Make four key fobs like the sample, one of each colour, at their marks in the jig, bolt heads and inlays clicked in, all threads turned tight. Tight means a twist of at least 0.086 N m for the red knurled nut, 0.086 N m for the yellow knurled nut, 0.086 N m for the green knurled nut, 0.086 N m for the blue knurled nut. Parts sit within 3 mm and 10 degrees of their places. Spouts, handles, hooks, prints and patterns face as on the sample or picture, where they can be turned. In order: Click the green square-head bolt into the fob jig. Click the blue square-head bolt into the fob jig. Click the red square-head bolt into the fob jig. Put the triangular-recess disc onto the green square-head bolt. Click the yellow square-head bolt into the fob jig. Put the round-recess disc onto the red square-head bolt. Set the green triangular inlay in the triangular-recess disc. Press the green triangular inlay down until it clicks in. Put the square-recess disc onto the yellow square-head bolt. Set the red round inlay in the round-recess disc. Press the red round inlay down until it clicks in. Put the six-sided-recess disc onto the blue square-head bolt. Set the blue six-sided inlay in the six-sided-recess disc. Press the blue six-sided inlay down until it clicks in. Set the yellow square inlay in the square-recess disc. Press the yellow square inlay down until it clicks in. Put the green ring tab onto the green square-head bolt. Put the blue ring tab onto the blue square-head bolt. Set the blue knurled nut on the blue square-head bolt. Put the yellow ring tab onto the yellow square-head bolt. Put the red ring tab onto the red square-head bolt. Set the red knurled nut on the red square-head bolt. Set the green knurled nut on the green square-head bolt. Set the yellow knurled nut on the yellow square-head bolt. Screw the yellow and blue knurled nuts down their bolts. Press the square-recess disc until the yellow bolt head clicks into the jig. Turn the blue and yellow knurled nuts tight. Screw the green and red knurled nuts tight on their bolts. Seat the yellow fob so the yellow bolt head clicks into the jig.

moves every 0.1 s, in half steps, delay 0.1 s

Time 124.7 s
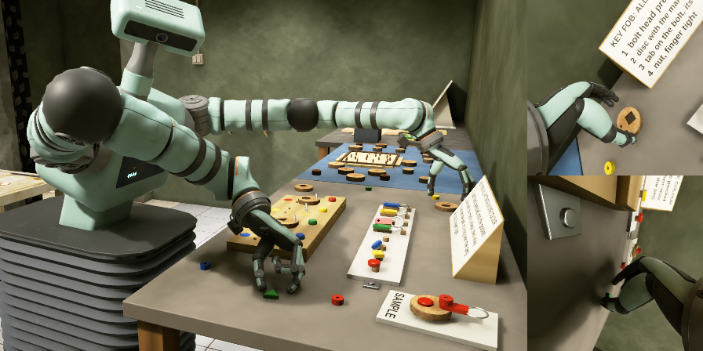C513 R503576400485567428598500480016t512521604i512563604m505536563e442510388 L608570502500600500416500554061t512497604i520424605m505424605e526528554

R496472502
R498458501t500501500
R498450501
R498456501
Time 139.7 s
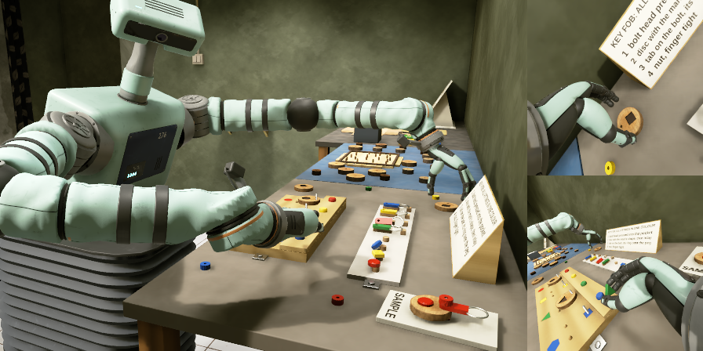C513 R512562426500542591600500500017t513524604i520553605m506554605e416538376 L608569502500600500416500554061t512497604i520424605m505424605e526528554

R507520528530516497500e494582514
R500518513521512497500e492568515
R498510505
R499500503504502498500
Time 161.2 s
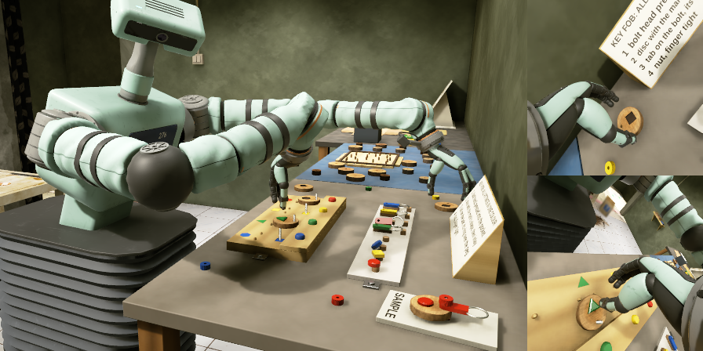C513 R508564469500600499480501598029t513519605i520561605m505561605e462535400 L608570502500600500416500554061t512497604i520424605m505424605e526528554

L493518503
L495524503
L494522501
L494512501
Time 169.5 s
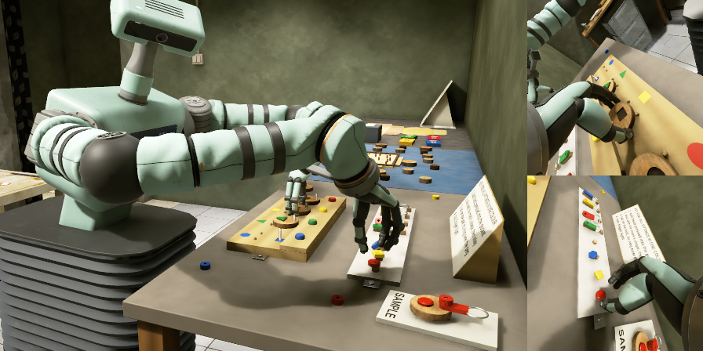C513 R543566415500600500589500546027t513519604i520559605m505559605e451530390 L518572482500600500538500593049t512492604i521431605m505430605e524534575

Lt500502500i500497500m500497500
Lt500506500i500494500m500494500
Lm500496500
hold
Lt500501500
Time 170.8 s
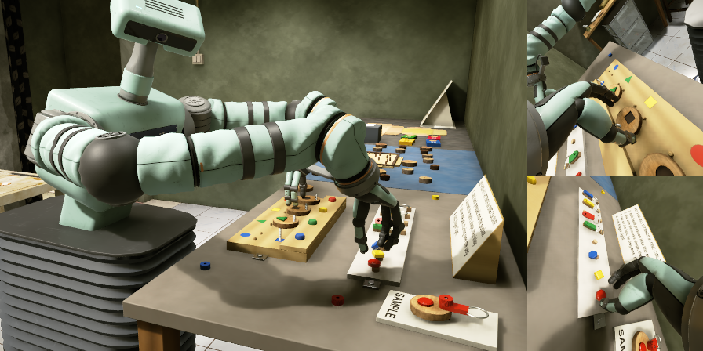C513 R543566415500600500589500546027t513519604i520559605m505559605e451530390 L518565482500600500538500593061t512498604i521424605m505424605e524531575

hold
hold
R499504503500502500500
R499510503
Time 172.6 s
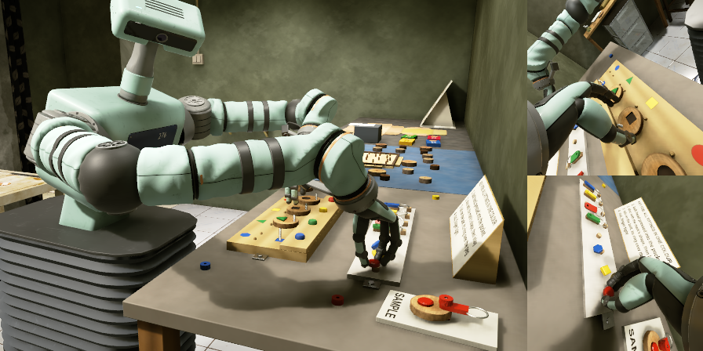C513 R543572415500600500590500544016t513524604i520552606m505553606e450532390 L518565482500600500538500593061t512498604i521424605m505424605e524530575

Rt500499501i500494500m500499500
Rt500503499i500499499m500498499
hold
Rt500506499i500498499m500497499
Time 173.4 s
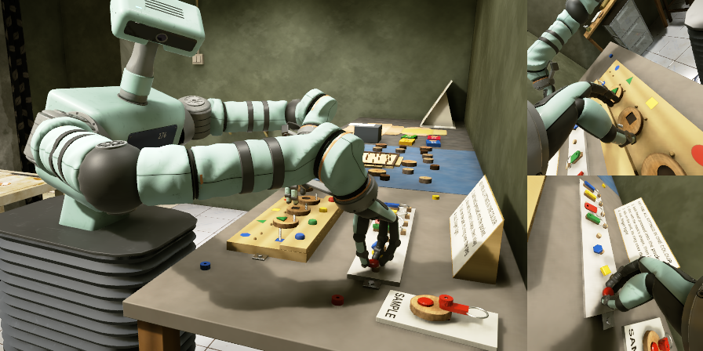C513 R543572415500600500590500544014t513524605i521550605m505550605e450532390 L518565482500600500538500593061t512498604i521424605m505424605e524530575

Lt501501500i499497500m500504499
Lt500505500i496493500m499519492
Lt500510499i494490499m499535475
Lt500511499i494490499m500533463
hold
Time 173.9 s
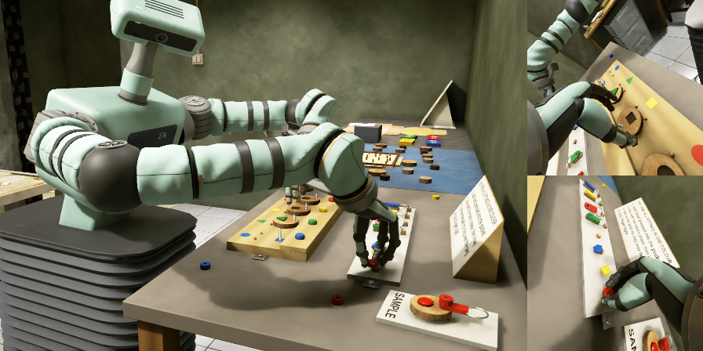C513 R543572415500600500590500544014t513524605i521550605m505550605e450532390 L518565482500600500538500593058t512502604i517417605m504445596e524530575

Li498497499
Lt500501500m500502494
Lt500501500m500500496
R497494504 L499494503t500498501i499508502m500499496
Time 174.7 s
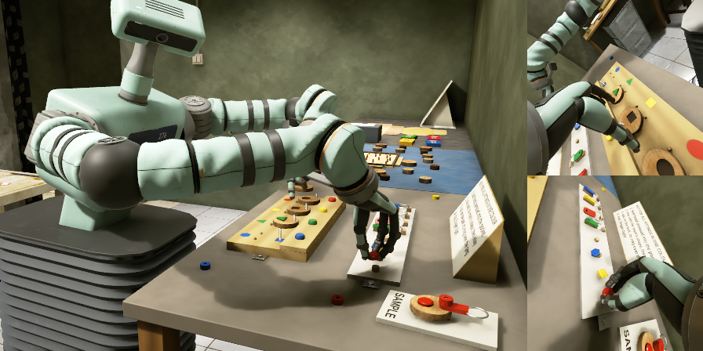C513 R543568415500600500589500545014t513524605i521550605m505550605e451530390 L518561484501600499539500592050t512505604i512420606m505463562e524528577

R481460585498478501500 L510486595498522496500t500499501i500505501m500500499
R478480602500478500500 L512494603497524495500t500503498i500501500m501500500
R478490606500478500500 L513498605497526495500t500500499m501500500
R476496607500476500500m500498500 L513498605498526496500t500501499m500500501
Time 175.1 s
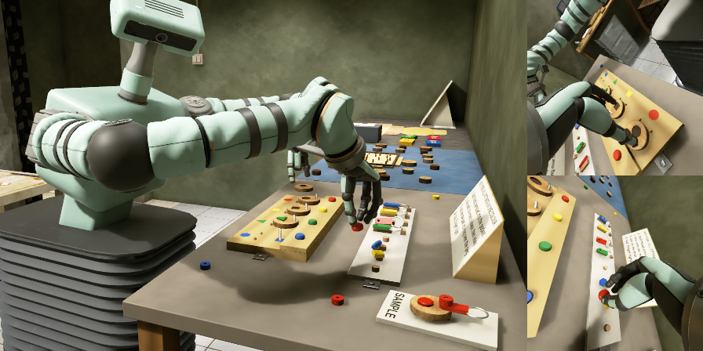C513 R539559436500600499580500559009t513527604i520548605m505549605e455526393 L521558506505600496555501583044t513501606i513424606m505463562e516527597

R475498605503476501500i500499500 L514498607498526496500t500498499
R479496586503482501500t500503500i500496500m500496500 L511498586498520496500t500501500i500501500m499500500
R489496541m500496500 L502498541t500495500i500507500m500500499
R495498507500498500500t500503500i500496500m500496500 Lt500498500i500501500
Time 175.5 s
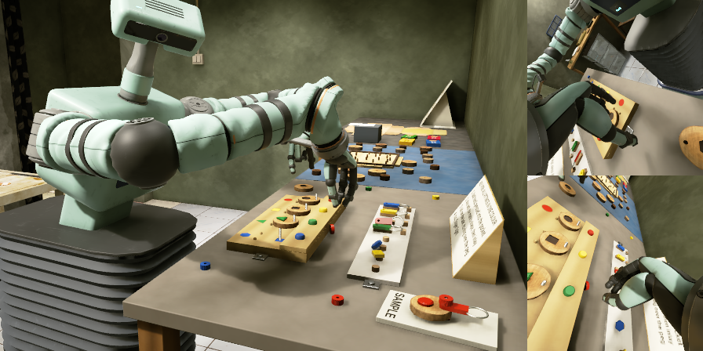C513 R535559456500600499571500571004t513529604i520546605m505546605e459526397 L524558526507599493568501574044t513500605i513424605m505463563e507524609

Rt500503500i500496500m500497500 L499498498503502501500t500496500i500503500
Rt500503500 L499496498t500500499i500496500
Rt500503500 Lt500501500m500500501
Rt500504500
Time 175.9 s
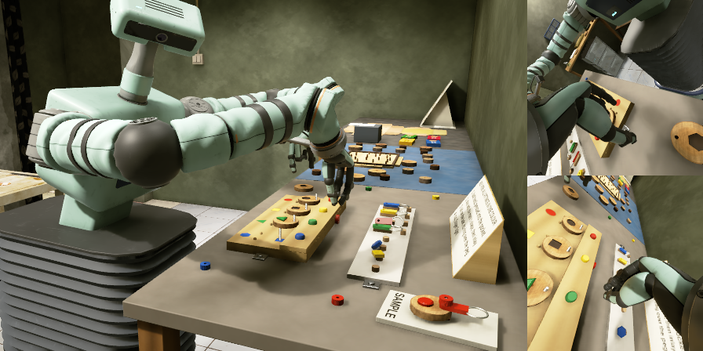C513 R534559456500600500570500571000t513533604i520542605m505542605e459526397 L524558526506600494568500573040t513497604i513425606m505463562e508524608

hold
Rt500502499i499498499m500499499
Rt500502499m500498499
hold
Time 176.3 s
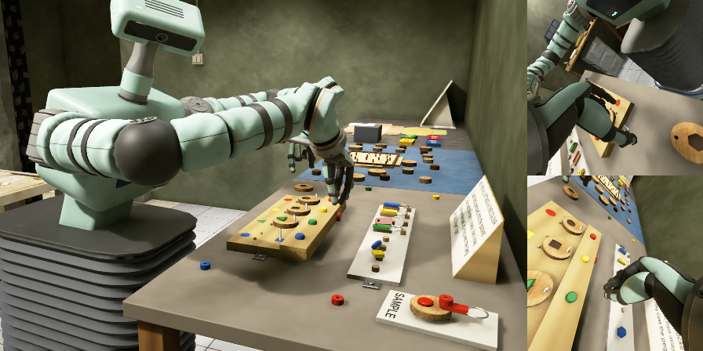C513 R534559456500600499570500571000t513534604i520542605m505542605e459526397 L524558526506600494568500573042t513498605i513423605m505463563e508524608

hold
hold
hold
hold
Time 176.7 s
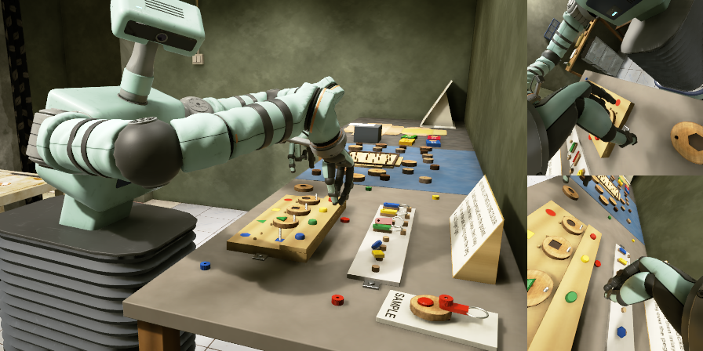C513 R534559456500600500570500571000t513534604i520541605m505542605e459526397 L524558526506600494568500573042t513498605i513423605m505463563e508524608

Rt500501500i500501501
Rt500493502i502511503m499495495
Rt500477503i501526503m499490481
Rt499469501i496536500m500492467
Rt501468498i494533497m501500466
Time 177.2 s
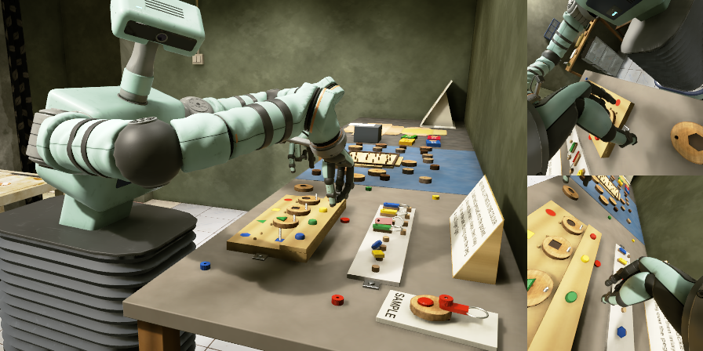C513 R534559456500600500571500571012t513521607i522559609m504533592e459526397 L524558526506600494568500573042t513498605i513423605m505463563e508524608

Rt501475497i495523496m501505478
Rt500485497i495512496
Rt499491498
hold
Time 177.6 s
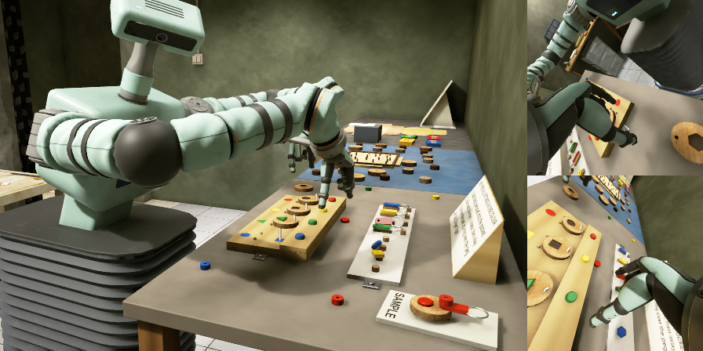C513 R534559456500600500571500571057t513492604i515587605m505536563e459526397 L524558526506600494568500573042t513498605i513423605m505463563e508524608

hold
Rt500499500
hold
R498492501t501508501i500496500 L499494503
R501480506504500505500t500512501i499491500 L504482505500498500500
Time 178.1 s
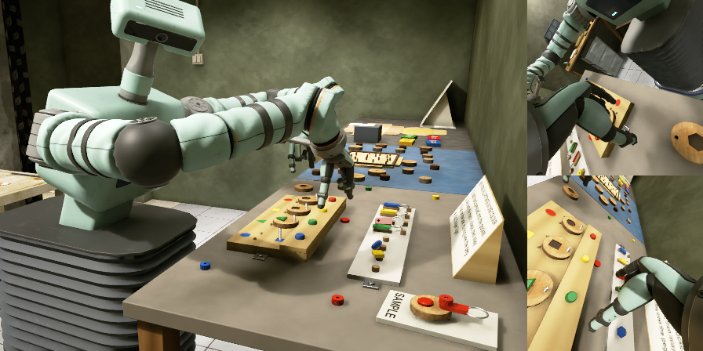C513 R534559456500600500571500571059t512489603i513585605m505536563e459526397 L524558526506600494568500573042t513498605i513423605m505463563e508524608

R506470517512502510500t500513501i499490500 L514472511501494502500
R514472533521506521500t500510500i500493499 L533476526504488505500
R522482549530508530500t500507499i500492499 L549486536507482505500
R529494559536508534500t500510500i500490500 L551500537505480506500
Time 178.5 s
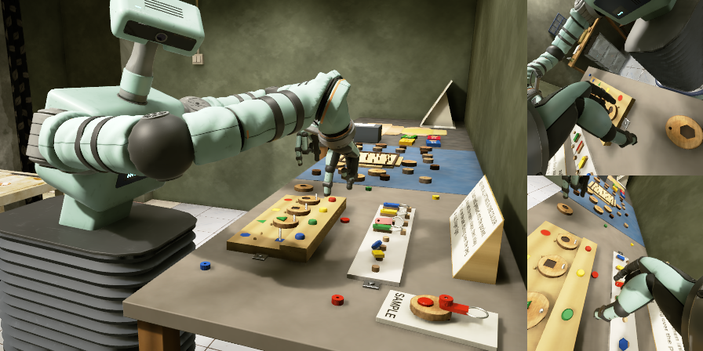C513 R537554461488599512572501569038t513504605i513573606m505536563e463524401 L530554530504600496563500577042t513498605i513423605m505463563e507523609

R530510561541508534500t500511500i500489500 L544510532504482505500
R523532553542510535500t500510500i500495500 L527516520504486503500
R517550539541510534500t500500499 L511516508504492503500
R510556522538508528500t500500499i500495499m500500498e516574543 L501508502
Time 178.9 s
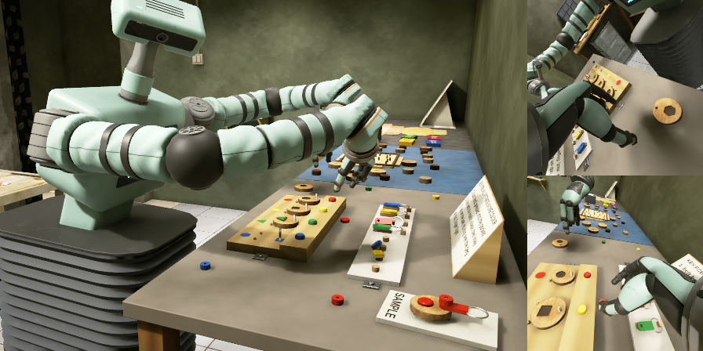C513 R542559475464584541577501564022t513515605i513563605m505536563e472531414 L538557536500600499554501584042t513498605i513423605m505463563e507523609

R504554509531508523500t500501500i500497500m500500499e509574538
R499542503524506517500t500504500e504560531
R496526500517504512500t500502500i500499500e503540525
R495512498t500503500i500497500m500500499
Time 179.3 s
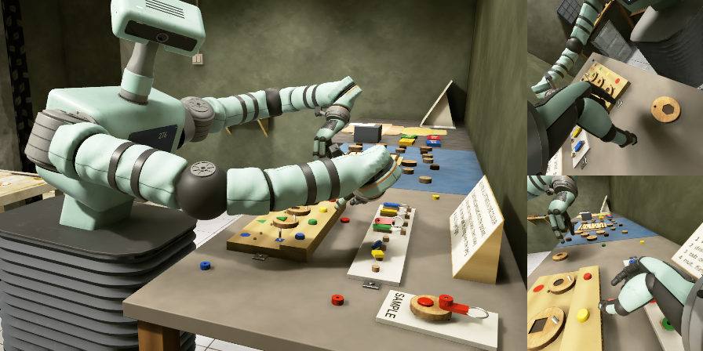C513 R544569478454565561580500560020t513516604i513561605m505536562e474547422 L539558536500600500553500585042t513498605i513423605m505463563e507523609

Ri500499500m500500501
Rt500503500i500497500m500501500
Rt500501500i500501500m500500501
hold
Ri500502500
L496496497
R495494498
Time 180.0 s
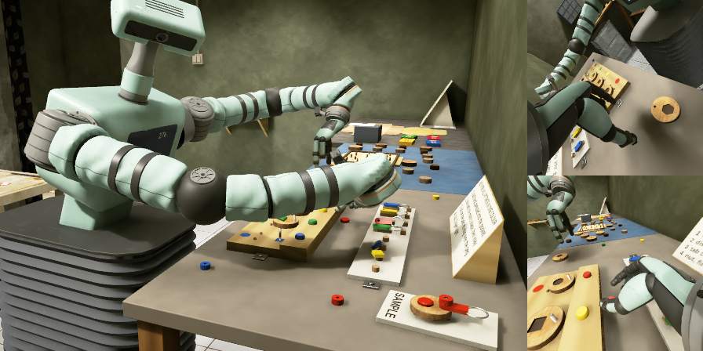C513 R544570477454564561580500560017t513518604i513560605m505536562e474548422 L539558536500600500553500585042t513498605i513423605m505463563e507523609

hold
hold
R496504500
R496512500500498500500
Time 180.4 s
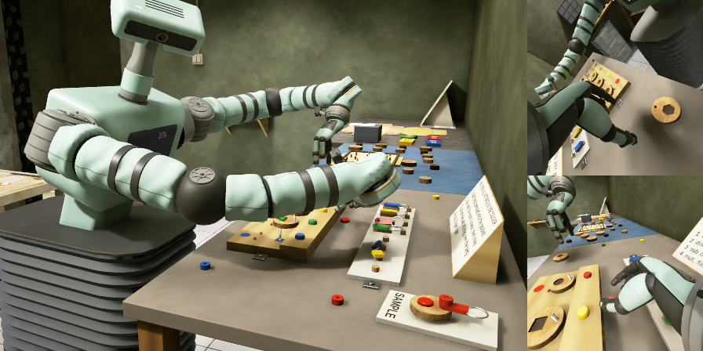C513 R543570477454564561580500560017t513518604i513560605m505536562e474548421 L539558536500600500553500585042t513498605i513423605m505463563e507523609

R496520502e504518522
R496524502e504522522
R495524503t498497501
R494512501500500500500t499497501
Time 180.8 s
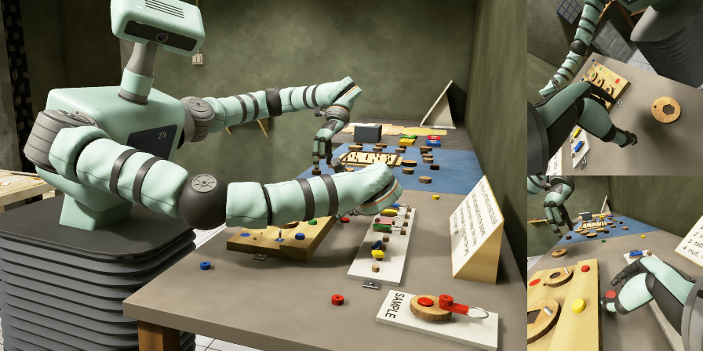C513 R544575477453564560579500561016t513520604i513560605m505536562e474551424 L539558536500600500553500585042t513498605i513423605m505463563e507523609

R494504501
Rt500497501
Rt500496501
hold
Rt500501500i500497500
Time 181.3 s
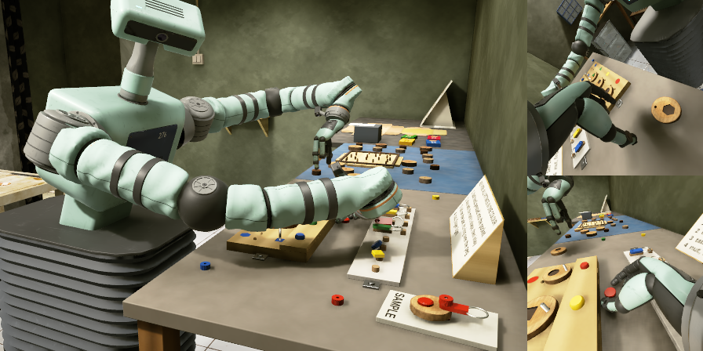C513 R544576477453564560579501561015t512520605i513560605m505536562e474552424 L539558536500600500553500585042t513498605i513423605m505463563e507523609

Rt500505500i500495500
Ri500495500
Rt500505500i500495500
Rt500505500i500495500 L497496499
R497498499t499505500i500495500
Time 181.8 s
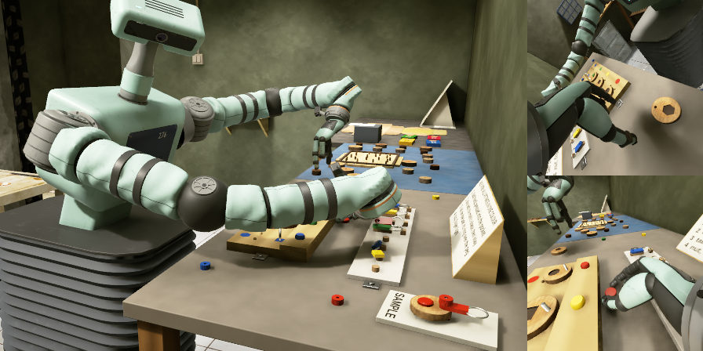C513 R543576478453564560579501561009t513524605i513555605m505536562e474552424 L538558536500600500553500585042t513498605i513423605m505463563e507523609

Rt500503499i500497499
Ri500497499m500500498
hold
Rm500500498
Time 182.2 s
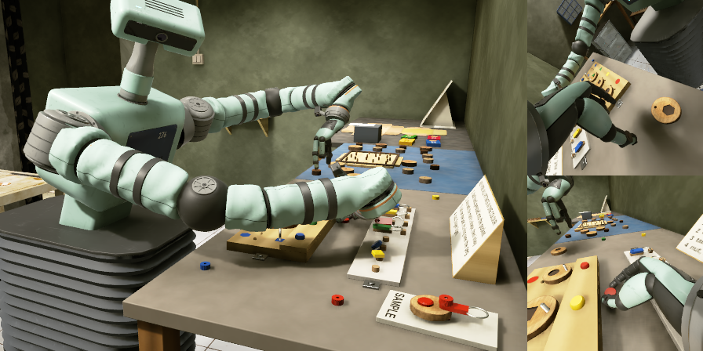C513 R544576478453564560579500561008t513525605i513554606m505536561e474552425 L538558536500600500553500585042t513498605i513423605m505463563e507523609

Rm500500498
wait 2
R495478498
R494456501
R489442510496498497500
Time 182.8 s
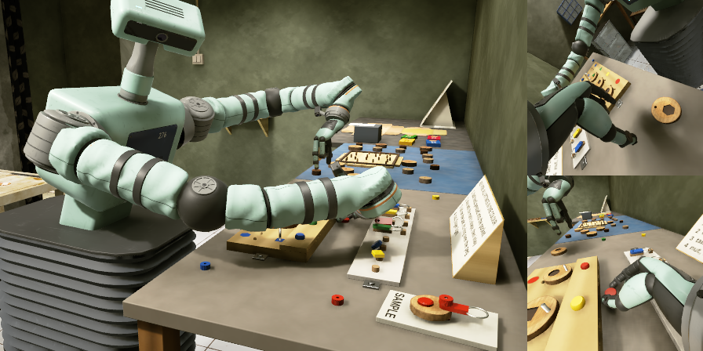C513 R543575478453564560579500561008t513525605i513554606m505536559e474551424 L539558536500600500553500585042t513498605i513423605m505463563e507523609

R481438520490496494500
R478454524479488484500
R480476523468480471500
R480488523465478464500
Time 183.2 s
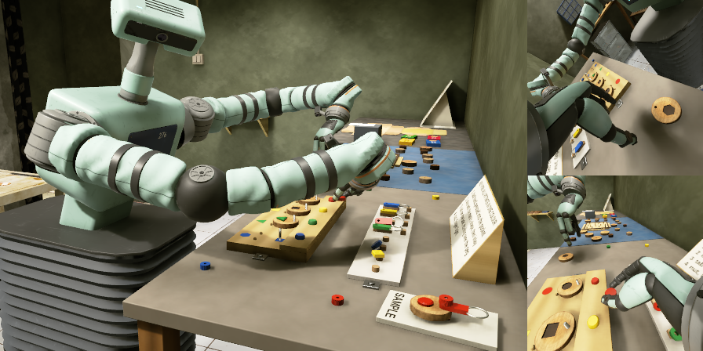C513 R540564482456575549575501566008t513525605i513554606m505536559e475544421 L538558536500600500553500585042t513498605i513423605m505463563e507523609

R480490523464478462500
R479492521465476459500
R477494522467476458500
R477496522468478458500
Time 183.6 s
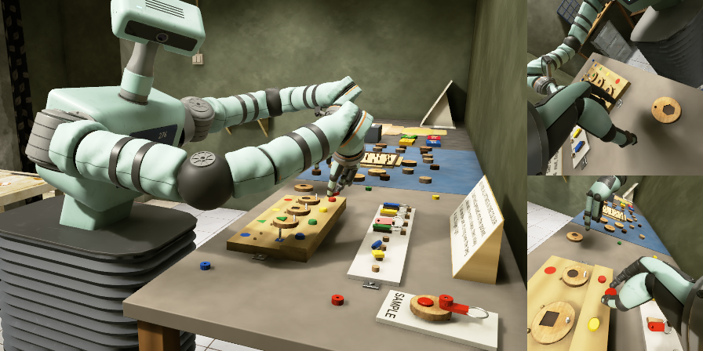C513 R538563485473594522564500577008t513525605i513554606m505536559e475541421 L539558536500600500553500585042t513498605i513423605m505463563e507523609

R477496522470478457500
R477496522472478456500
R476496520474478455500
R476498520477476453500
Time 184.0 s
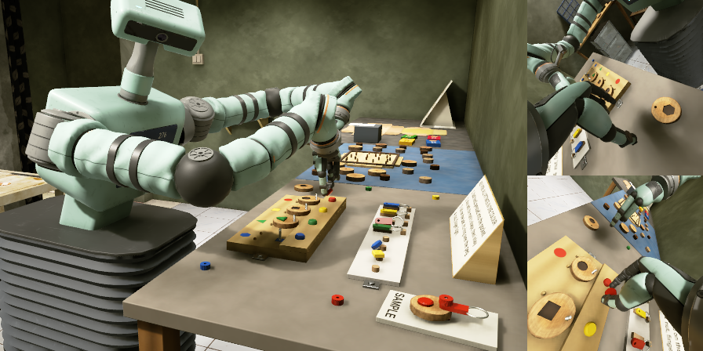C513 R534563490504600497550501587008t513525605i513554606m505536559e474540419 L538558536500600500553500585042t513498605i513423605m505463563e507523609

R476500520479476452500
R478500519482478453500
R477500518484478452500
R477500518485478450500
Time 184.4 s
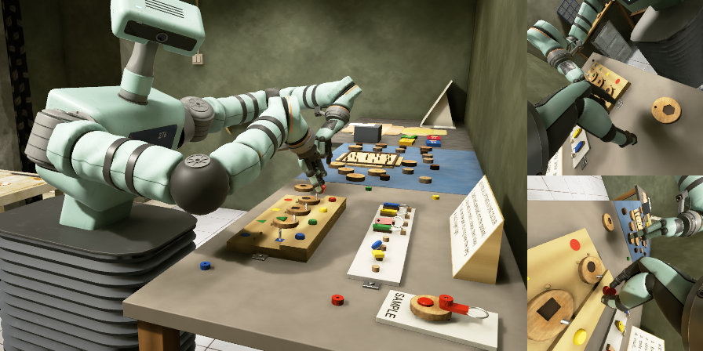C513 R531563494541590485534500594008t513525605i513554606m505536559e473543417 L538558536500600500553500585042t513498605i513423605m505463563e507523609

R477502518486478449500
R478504515490478447500
R478506515493478448500
R482506513493480454500
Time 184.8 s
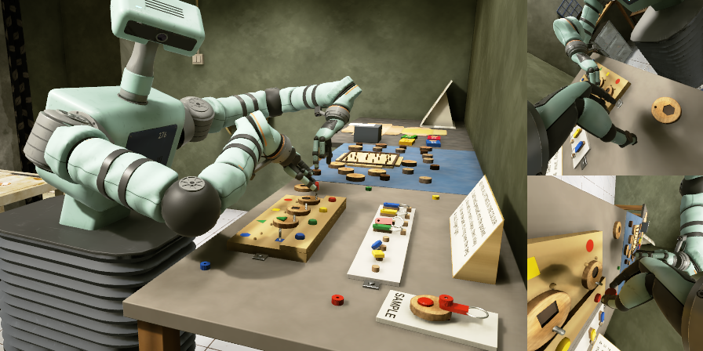C513 R528564498574565486518500598008t513525605i513554606m505536559e469552414 L538558536500600500553500585042t513498605i513423605m505463563e507523609

R486506511496482460500
R486514511497490475500
R487518511500496491500
R493512508
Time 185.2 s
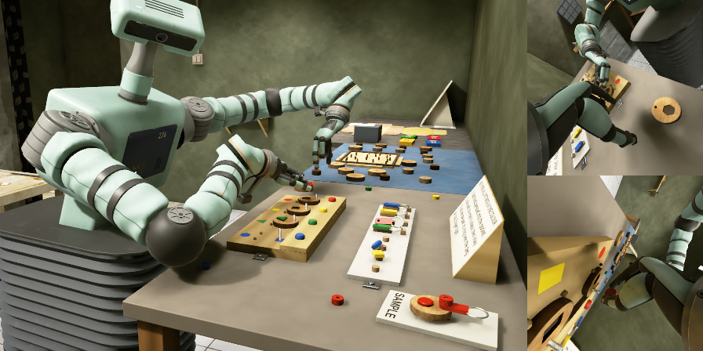C513 R525565501591541495506500600008t513525605i513554606m505536559e464562413 L538558536500600500553500585042t513498605i513423605m505463563e507523609

R496504502500500500500
hold
hold
R495500498e504496498
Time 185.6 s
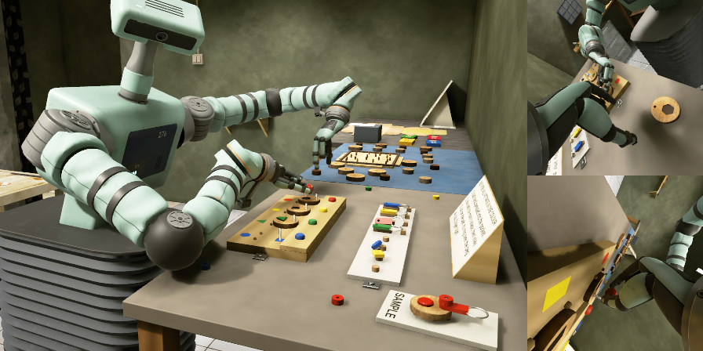C513 R525567502591540495505501600008t513525605i513554606m505536559e463564413 L539558536500600500553500585042t513498605i513423605m505463563e507523609

Re513470489
Re521438483
Re519424484
Re515426490
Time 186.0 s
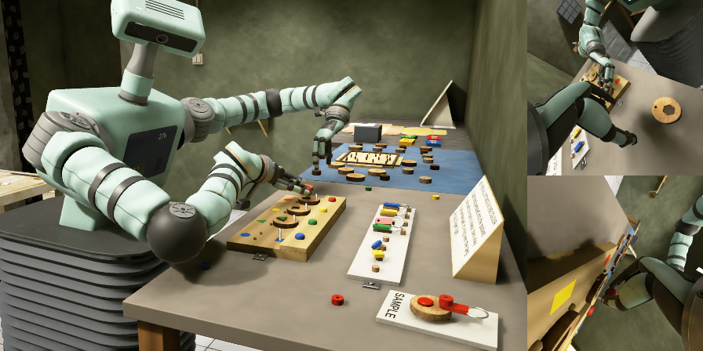C513 R524568502591541495505500600008t513525605i513554606m505536559e465558411 L538558536500600500553500585042t513498605i513423605m505463563e507524609

hold
Re503482496
hold
hold
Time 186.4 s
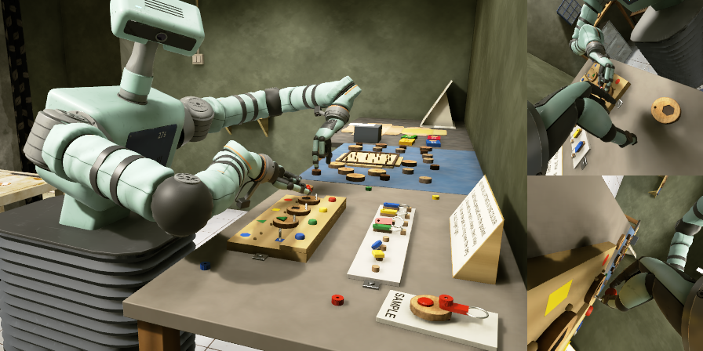C513 R524567502591540495505500600008t513525605i513554606m505536559e468548410 L538558536500600500553500585042t513498605i513423605m505463563e507523609

hold
R499496498
hold
R498498496
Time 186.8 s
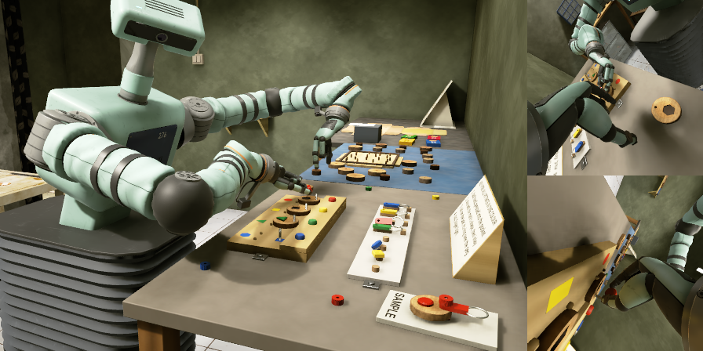C513 R525567502591541495505500600008t513525605i513554606m505536559e468547410 L538558536500600500553500585042t513498605i513423605m505463563e507523609

hold
R497502499
hold
R497504499
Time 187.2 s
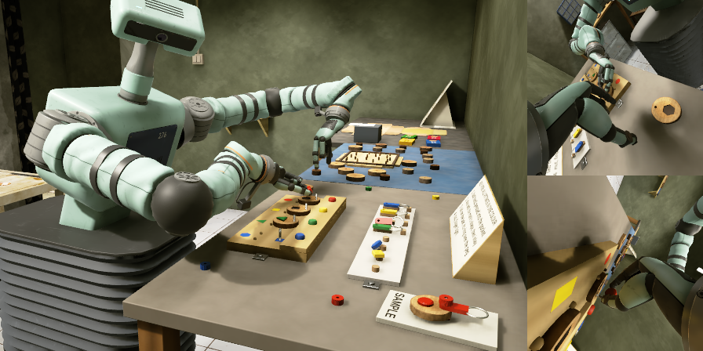C513 R525568502591541495505500600008t513525605i513554606m505536559e468548410 L538558536500600500553500585042t513498605i513423605m505463563e507523609

R497504499
R497506499
R497506499
Rt499503499
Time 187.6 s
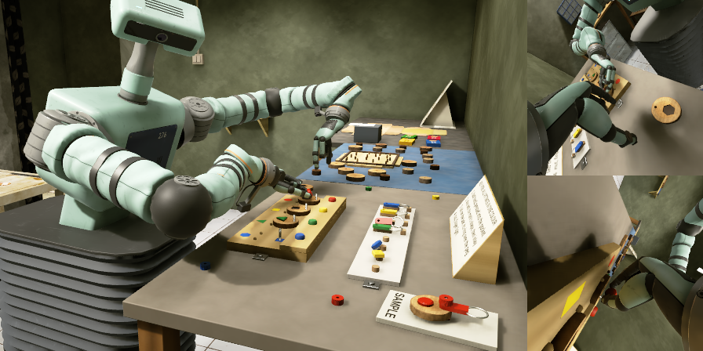C513 R525570502591541495505500600008t513525605i513554606m505536559e467549410 L538558536500600500553500585042t513498605i513423605m505463563e507523609

R498500501
hold
hold
hold
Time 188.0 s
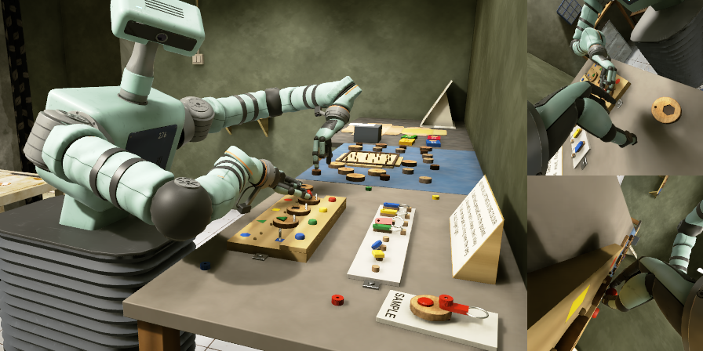C513 R525570502591541495505500600007t512525604i513554606m505536559e467550410 L538558536500600500553500585042t513498605i513423605m505463563e507523609

hold
Rt500501500i500498500
R497496499t501500500i500499500
Rt500499500i500501500
Rt500498500i500502500
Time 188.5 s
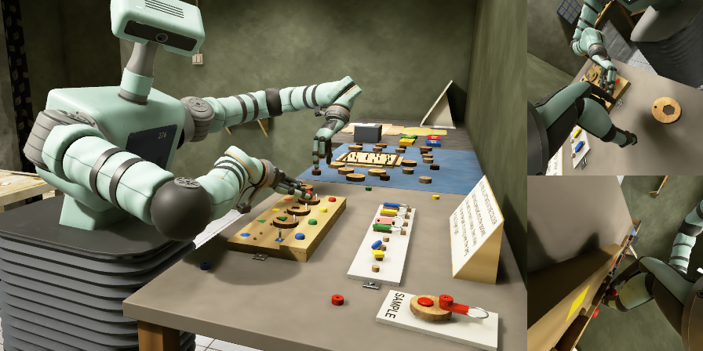C513 R525570502591541495505500600008t512524604i513554606m505536559e467550410 L538558536500600500553500585042t513498605i513423605m505463563e507523609

Rt500498500i500503500
Rt500497500i500503500
Rt500496500i500505500m500500501
Rm500500502
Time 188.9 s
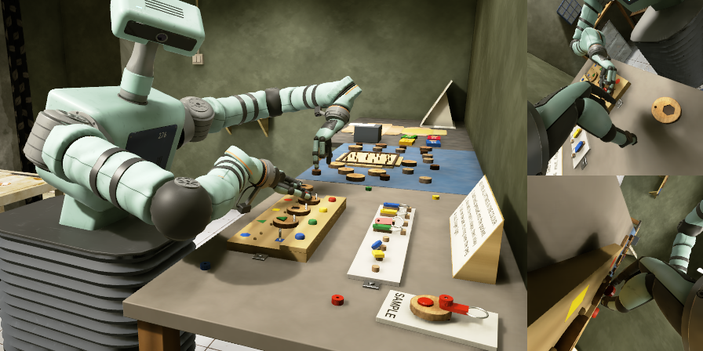C513 R525570502591541495505500600012t512522604i513557606m505536559e467550410 L538558536500600500553500585042t513498605i513423605m505463563e507523609

hold
Rm500500502
Rt501499500
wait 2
R497496499
hold
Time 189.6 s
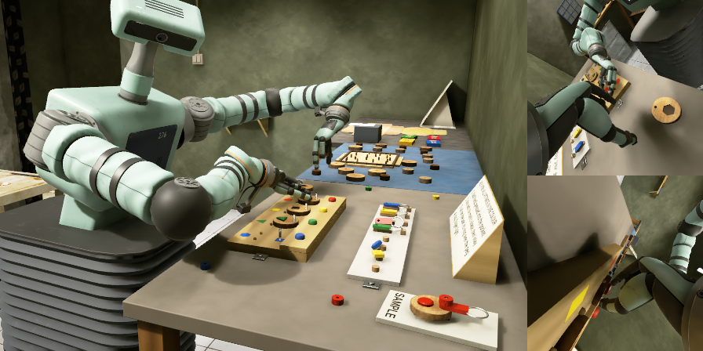C513 R525570502591541495505500600017t513519604i513561606m505536562e467550410 L538558536500600500553500585042t513498605i513423605m505463563e507523609

hold
R497490499501502506500m500500501
R499484498501502515500
R500482500501504526500
R500482500502504537500
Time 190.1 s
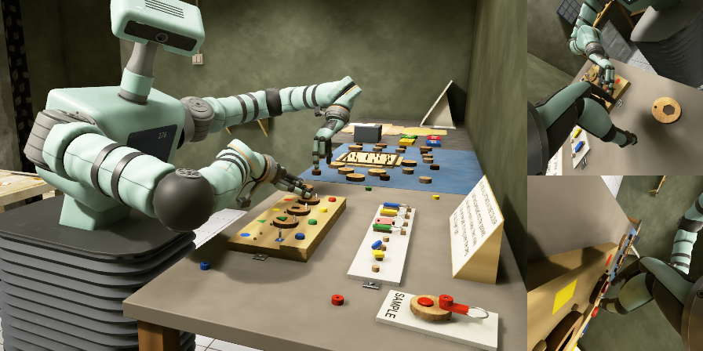C513 R525569502588548494506500600017t513519604i513561606m505536562e468546410 L538558536500600500553500585042t513498605i513423605m505463563e507523609

R500482500503506543500
R503480501505506547500
R503482505506506548500
R502486508506508548500
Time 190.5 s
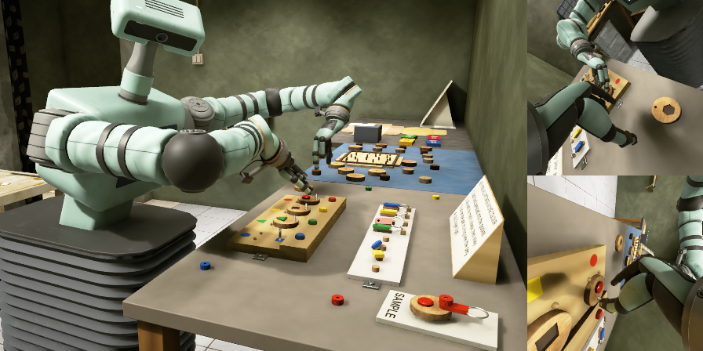C513 R525566502567574493511500599017t513518604i513561606m505536563e472532412 L538558536500600500553500585042t513498605i513423605m505463563e507523609

R503492510506508548500
R503494512507506548500
R505496511507506548500
R503496512508506545500
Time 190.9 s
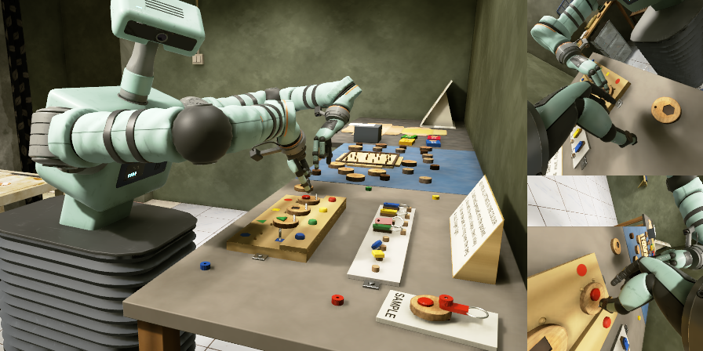C513 R526566505536593494516500599017t513518604i513561606m505536563e474522418 L538558536500600500553500585042t513498605i513423605m505463563e507523609

R503496510508506540500
R502498508507506537500
R501498506507504528500
R500498504504502518500
